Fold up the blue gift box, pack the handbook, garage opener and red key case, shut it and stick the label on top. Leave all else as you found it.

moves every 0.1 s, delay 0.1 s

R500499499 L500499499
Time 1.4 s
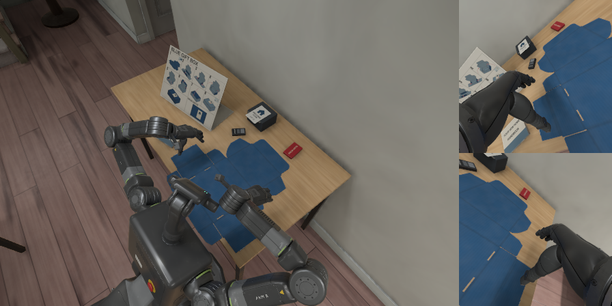C556 R517731347500600500579500562096t515488623i521606624m504606625r487607622l472604602e549691272 L452730414500600500421500438096t515512623i521394624m504394625r487393622l472396602e370724422

R499497498 L499496498
R499491498e501499502 L499491498e500495500
R498484497501500499500e500495502 L498483497501500499500e499488499
R498477497e499489501 L498478497e498481498
R498473497e496484499 L498473497e497475497
R499471498e495482499 L499471498e500474498
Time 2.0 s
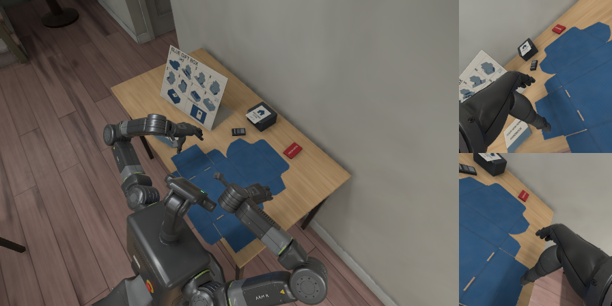C556 R516724347501600500579499562096t515488623i521606624m504606625r487607622l472604602e548687272 L451723413501600501421501438096t515512623i521394624m504394625r487393622l472396602e370717422

R500475499e495483498 L500473499e500476498
R500478499e495483497 L501478499e499479498
R500481499e496484497 L500481499e497481497
R500479499e495482496 L500479499e497479497
R500479499e495482496 L500478498e497479497
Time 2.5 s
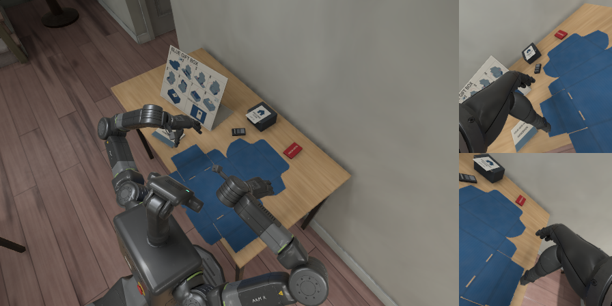C556 R516713347501600500579499562096t515488623i521606624m504606625r487607622l472604602e546680271 L451713413501600500421501438096t515512623i521394624m504394625r487393622l472396602e370708421

R500481498e495483496 L500480498e497480497
R500483499e496484497 L500482498e497482497
R500479499e495481496 L500479499e498480497
R500477499e494479496 L500477499e498478497
R500479498e495480496 L500478499e498478497
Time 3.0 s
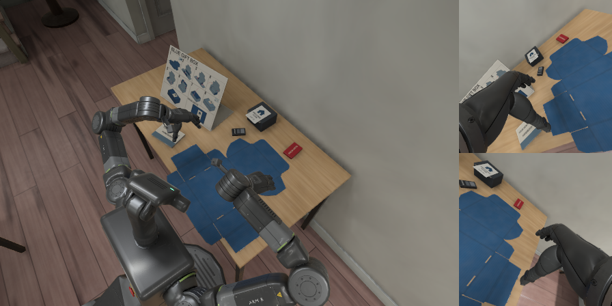C556 R516704347501600500579499562096t515488623i521606624m504606625r487607622l472604602e544671269 L451703413501600500421501438096t515512623i521394624m504394625r487393622l472396602e369698419

R501479499e495481497 L501478499e499478497
R501477499e495480497 L501477499e499478497
R501477499e494478497 L501476499e499478497
R500477499e495478497 L500476499e499478497
R501476499e495478497 L501476499e500478498
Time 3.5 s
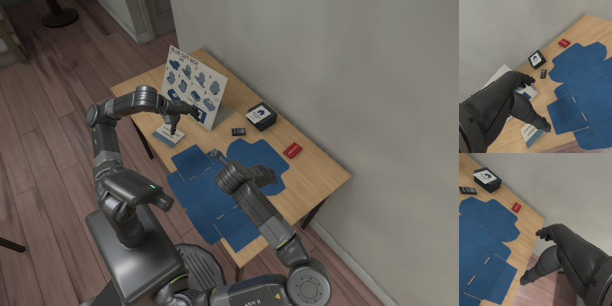C556 R516692347501600500579499562096t515488623i521606624m504606625r487607622l472604602e541659267 L451691413501600500421501438096t515512623i521394624m504394625r487393622l472396602e369684418

R501476500e495479498 L501477500e501479498
R501480500e496482499 L501480499e502483499
R501486499500500501500e498486499 L501485499500500501500e501486499
R501491499 L501490499
R501496499 L501496500
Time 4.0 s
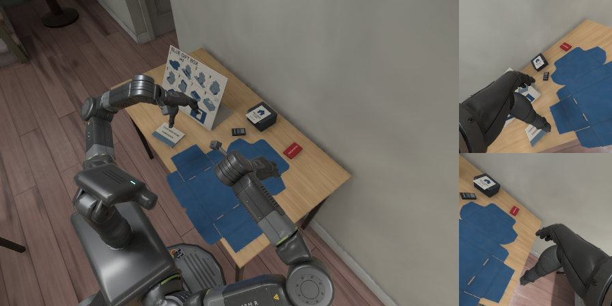C556 R517683347500600500579500562096t515488623i521606624m504606625r487607622l472604602e539652266 L452682413500600500421500438096t515512623i521394624m504394625r487393622l472396602e369677417

hold
R500498499 L500498499
hold
hold
B498501500
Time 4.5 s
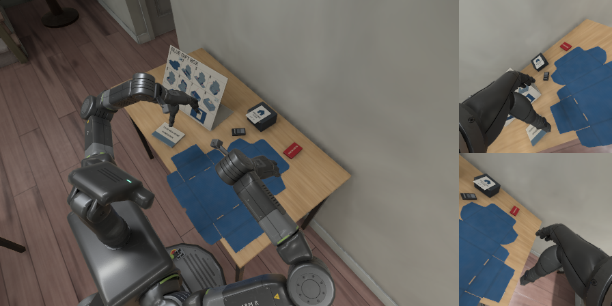C556 R517683347500600500579500562096t515488623i521606624m504606625r487607622l472604602e539651266 L452682414500600500421500438096t515512623i521394624m504394625r487393622l472396602e370676417

B490504500
B476509499
B463514499
R493496496500500499500 B451518499
B445520499
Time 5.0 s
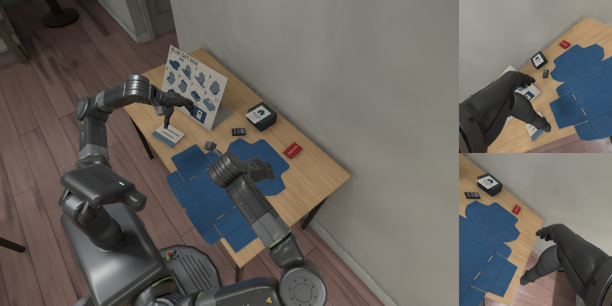C556 R510683345499600500579501561096t515488623i521606624m504606625r487607622l472604602e530651263 L445682411499600500421499439096t515512623i521394624m504394625r487393622l472396602e360676414

B442521499
B445521499
R504501501 B450519499
B458516499
B470511499
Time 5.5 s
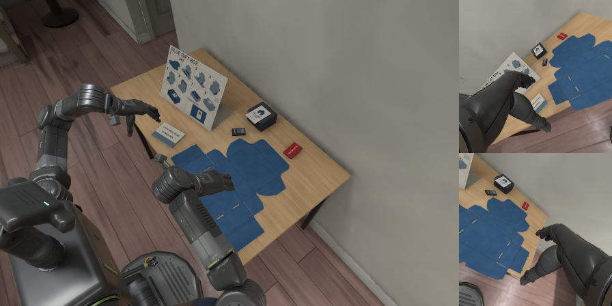C556 R476682334500600500579500561096t515488623i521606624m504606625r487607622l472604602e496651252 L411682400500600500421500439096t515512623i521394624m504394625r487393622l472396602e327676404

B484506500
hold
hold
hold
hold
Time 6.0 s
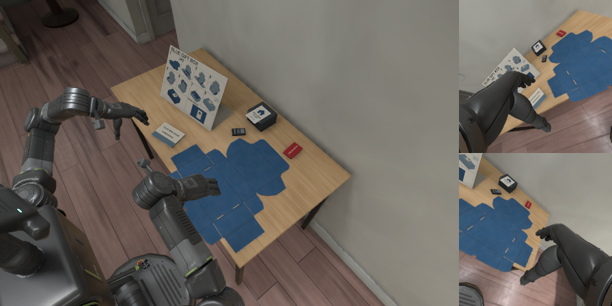C556 R470683332500600500579500561096t515488623i521606624m504606625r487607622l472604602e492652250 L406682399500600500421500439096t515512623i521394624m504394625r487393622l472396602e324676403

hold
hold
hold
hold
hold
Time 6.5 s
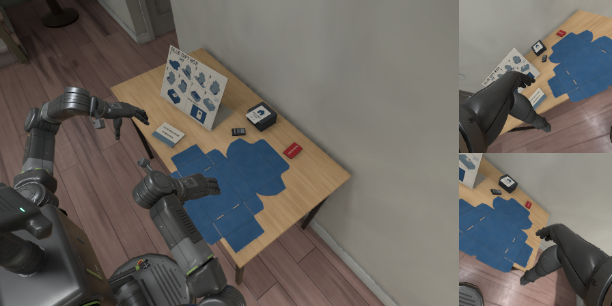C556 R470682332500600500579500561096t515488623i521606624m504606625r487607622l472604602e492651251 L405682399500600500421500439096t515512623i521394624m504394625r487393622l472396602e323676403

hold
hold
L500499499
L505498501501501499500
L514498505502502499500e512505504
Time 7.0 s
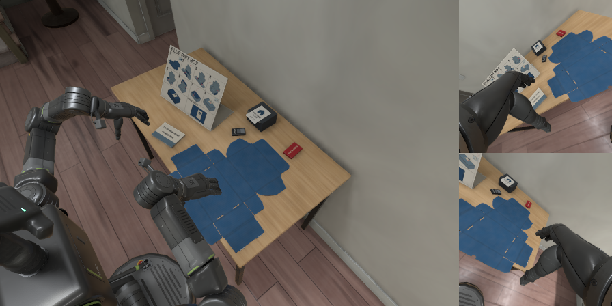C556 R470683332500600500579500561096t515488623i521606624m504606625r487607622l472604602e492651251 L406682399500600500421500439096t515512623i521394624m504394625r487393622l472396602e323676403

L524499510503503498500e523510506
L534501516504504497500e531515507
L542504520505504495500e537522506
L547510523504504495500e543530504
L550519525503503495500e547539500
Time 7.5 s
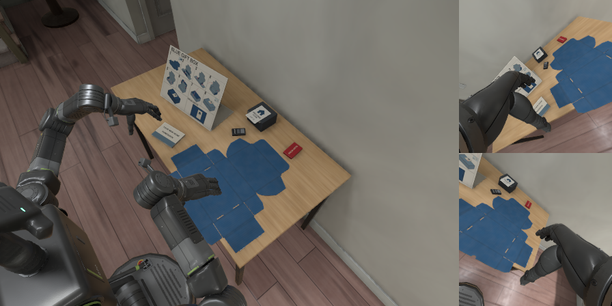C556 R470683332500600500579500561096t515488623i521606624m504606625r487607622l472604602e492651251 L418682405504600505418506443096t515512623i521394624m504394625r487393622l472396602e335682405

L550530526502502497500e549547494
L547542526501500498500e547552487
L541555525499498500500e542556480
L533567522497497503500e537558474
L525577517495496506500e532558468
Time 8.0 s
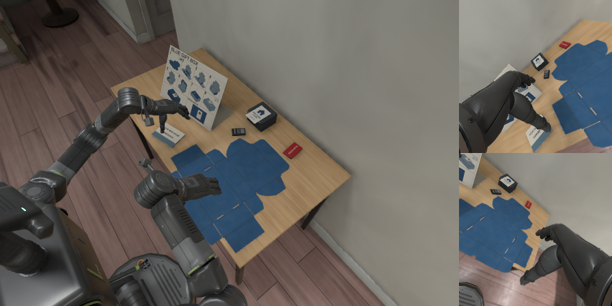C556 R470683332500600500579500561096t515488623i521606624m504606625r487607622l472604602e492651251 L442699419509599506417511445096t515512623i521394624m504394625r487393622l472396602e358704402

L516579511495496507500e525553466
L508577504495496508500e518546465
L501570499495497508500e513539468
L498555496496498507500e509528474
L497538496498499505500e505518482
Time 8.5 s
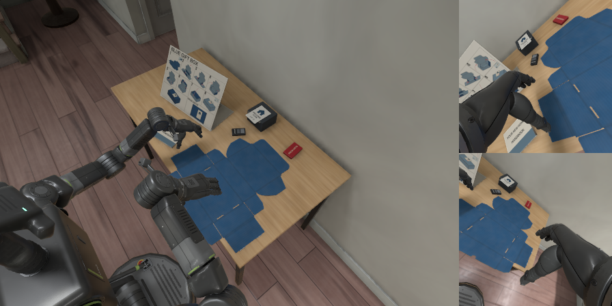C556 R470683332500600500579500561096t515488623i521606624m504606625r487607622l472604602e492651251 L449739424496600495420494440096t515512623i521394624m504394625r487393622l472396602e370731384

L498519497499499503500e503509490
L499506498
hold
hold
hold
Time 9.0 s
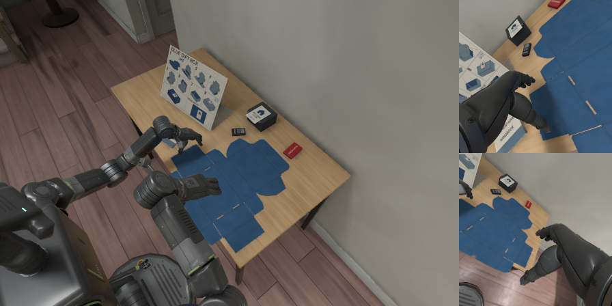C556 R470683332500600500579500561096t515488623i521606624m504606625r487607622l472604602e492651251 L448747423492599493421489439096t515512623i521394624m504394625r487393622l472396602e371733381

hold
hold
L499497498
hold
L499497499
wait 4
R498501500501500502500
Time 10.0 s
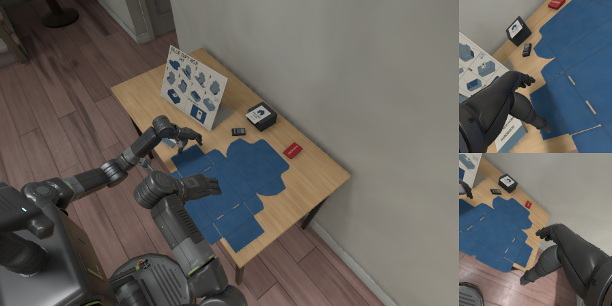C556 R470683332500600500579500561096t515488623i521606624m504606625r487607622l472604602e492651251 L448747423492599493421490439096t515512623i521394624m504394625r487393622l472396602e371733381

R494504503502500505500
R490508506503501510500
R486511509504501514500e503511503
R481514511505502519500e504514502
R476515514506503524500e505518502
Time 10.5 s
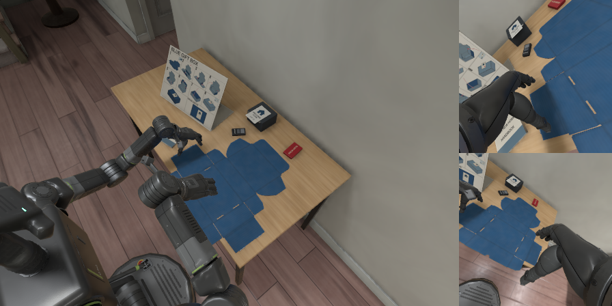C556 R466686335485599504579509560096t515488623i521606624m504606625r487607622l472604602e493654252 L448747423492599493421490439096t515512623i521394624m504394625r487393622l472396602e371733381

R470514516507504529500e505522503
R465510518508505534500e505527505
R460505518508507538500e505528503
R457499519507510544500e504532505
R458489520506512549500e503533504
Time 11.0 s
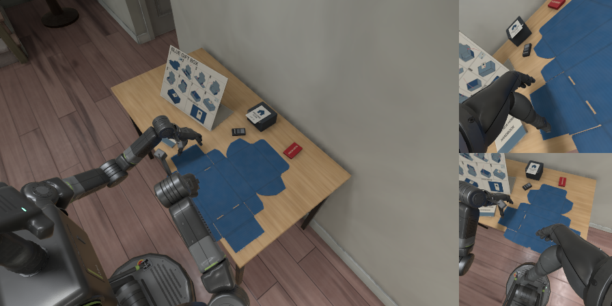C556 R445690345431570520567550556096t515488623i521606624m504606625r487607622l472604602e496668254 L448747423492599493421490439096t515512623i521394624m504394625r487393622l472396602e371733381

R462480520504514554500e502536503
R468470520501516559500e501539501
R479463520498517563500e499541501
R495459521495518567500e497544500
R513458522492519571500e495546498
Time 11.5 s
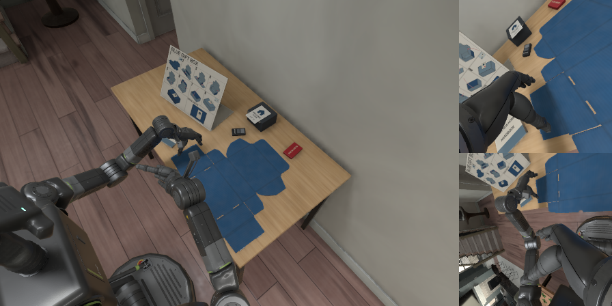C556 R431673357412484544505590543096t515488623i521606624m504606625r487607622l472604602e496687255 L448747423492599493421490439096t515512623i521394624m504394625r487393622l472396602e371733381

R532461522489519575500e493547496
R550466521486518580500e490547495
R564473517486515582500e488546495
R573478512487511585500
R577484506488507587500
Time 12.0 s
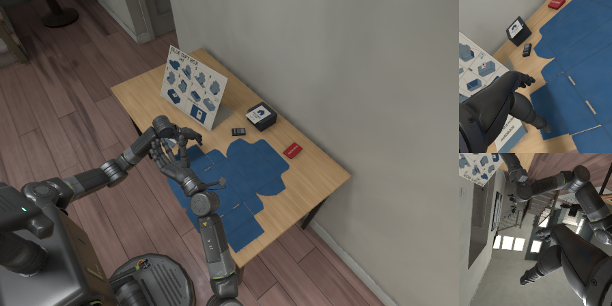C556 R454656367488430570422551536096t515488623i521606624m504606625r487607622l472604602e492704253 L448747423492599493421490439096t515512623i521394624m504394625r487393622l472396602e371733381

R577492500491502588500
R575503494493499590500
R567517491495496588500
R558530490497494587500
R546543490498493586500
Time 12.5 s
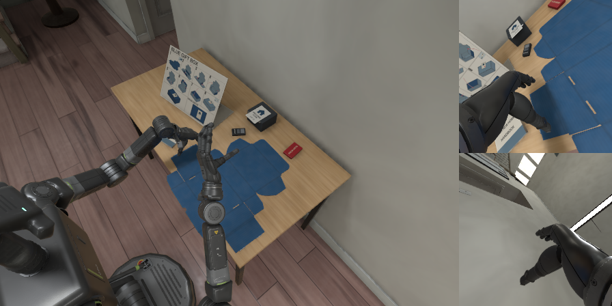C556 R493660368559491580438431537096t515488623i521606624m504606625r487607622l472604602e485720253 L448747423492599493421490439096t515512623i521394624m504394625r487393622l472396602e371733381

R535553490497495581500
R526558490495499570500e483522502
R520563490490503558500e485517503
R517565489484507544500e488513504
R515564487479510531500e489509506
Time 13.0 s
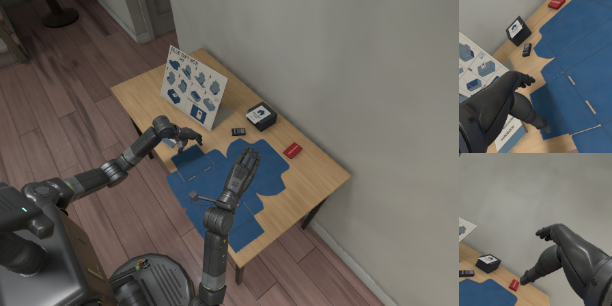C556 R507691364525557578541421545096t515488623i521606624m504606625r487607622l472604602e477731254 L448747423492599493421490439096t515512623i521394624m504394625r487393622l472396602e371733381

R515564484475511521500e492506507
R513561481473510515500e494504507
R510557478473508512500e495503507
R506551476473507511500e496501507
R502545475475506510500e496501507
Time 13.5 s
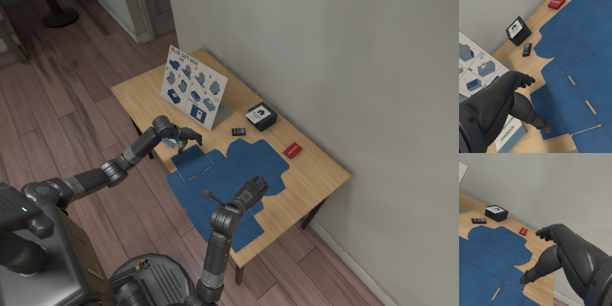C556 R513723354511589543569462561096t515488623i521606624m504606625r487607622l472604602e472735257 L448747423492599493421490439096t515512623i521394624m504394625r487393622l472396602e371733381

R499539474477505509500e496501506
R497533475479504508500e497501505
R496527477482504508500e497501505
R495523480485503507500e498501505
R495518483487502506500e498501504
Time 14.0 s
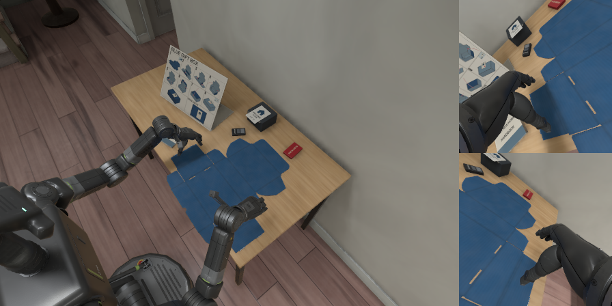C556 R512742340498600506578498563096t515488623i521606624m504606625r487607622l472604602e470736259 L448747423492599493421490439096t515512623i521394624m504394625r487393622l472396602e371733381

R495514485489502505500e498500503
R496509488492501504500e499500503
R497505492495501503500
R498502496
hold
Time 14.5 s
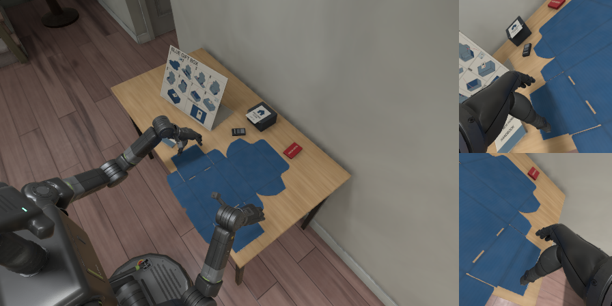C556 R510747335492599494579510561096t515488623i521606624m504606625r487607622l472604602e469737260 L448747423492599493421490439096t515512623i521394624m504394625r487393622l472396602e371733381

R499499499
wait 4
R499498498
hold
hold
hold
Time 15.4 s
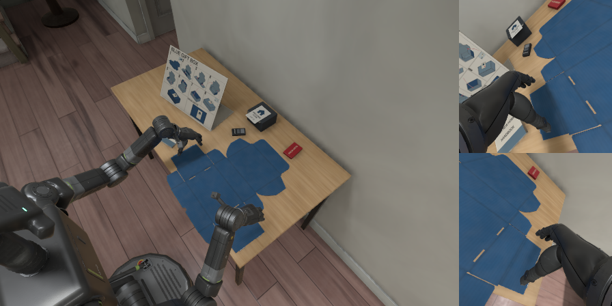C556 R510747335492599494579510561096t515488623i521606624m504606625r487607622l472604602e469737260 L448747423492599493421490439096t515512623i521394624m504394625r487393622l472396602e371733381

R502504500 L502504500
R505509502e504497495 L505510502
R509519505e507496493 L509519504
R512524507e505497495 L512524506
R510523506 L510522505
R507514504 L507515504
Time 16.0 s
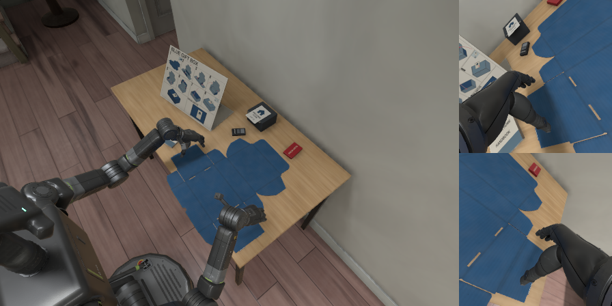C556 R513754336492599493579511561096t515488623i521606624m504606625r487607622l472604602e471736258 L451754424492599493421489439096t515512623i521394624m504394625r487393622l472396602e372734380

R503506501 L503506502
hold
hold
R499499499 L500499499
hold
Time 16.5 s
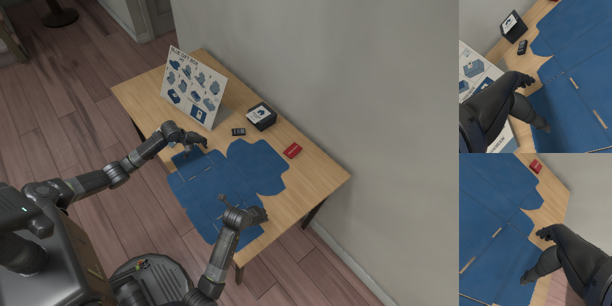C556 R515758338492599494579510561096t515488623i521606624m504606625r487607622l472604602e471736259 L453758426492599493421490439096t515512623i521394624m504394625r487393622l472396602e373734379

R500502499 L500502499
R500507500 L499506499
R500511499 L499511499
R499513499 L500513500
R500511499 L500512500
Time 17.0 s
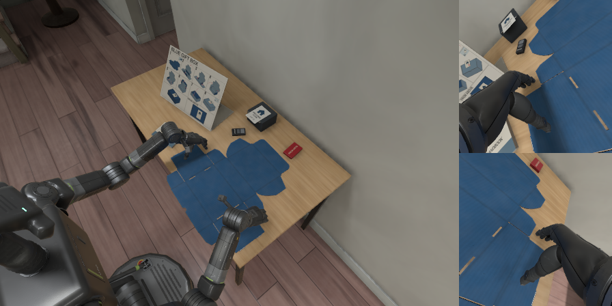C556 R515760338492599494579510561096t515488623i521606624m504606625r487607622l472604602e470737258 L453760426492599493421489439096t515512623i521394624m504394625r487393622l472396602e373735379

R500510500 L500510499
R500507499 L500507499
R499505499 L500504499
R499504499 L499504498
hold
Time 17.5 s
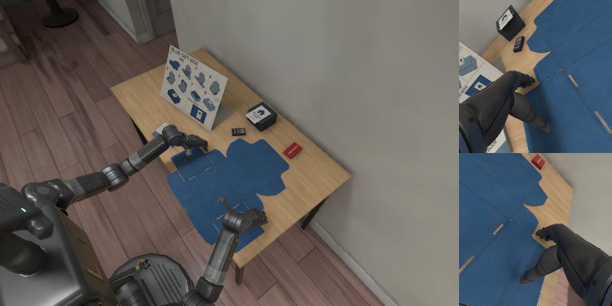C556 R515764338492600494579510561096t515488623i521606624m504607625r487607622l472604602e469738257 L453764426493600494421491439096t515512623i521394624m504395625r487393622l472396602e372736378

L500504499
Lm500499501
R500503499499500502500
hold
Lm501497500
R499503499 L499504499
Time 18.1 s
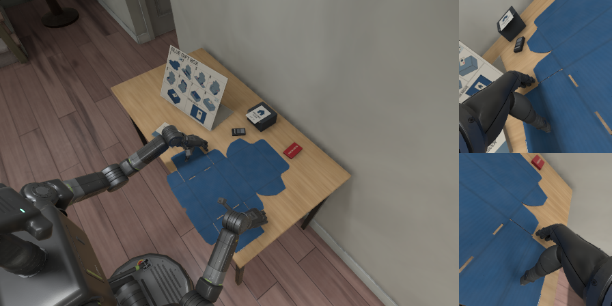C556 R515765338493600495579509561096t515488623i521606624m504606625r487607622l472604602e469738257 L453764426493600495421492439096t515512623i521394624m504395625r487393622l472396602e372736378

R497502498m500501501 L497503497
R495502496 L495503495
R492501492 L492502491
R490500487 L490501486
R492500478m500495501 L489500477
R495500470 L491500469m500505502
